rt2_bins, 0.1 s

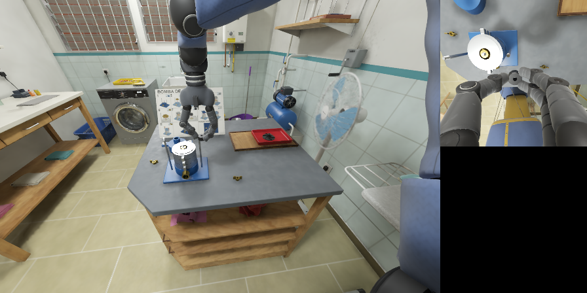R 621 -44 223, 0 0 -100, -18 -98 0, 17, tips 0 -21 176, 15 19 178, -15 19 178. Base. Head -12 36. Camera 141 -21 507, 80 -16 -58, -20 -98 0

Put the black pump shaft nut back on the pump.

0 133 135 129 129 128 161 251 128 128 128 128 128 128 128 128 128 128 128 128 128 128
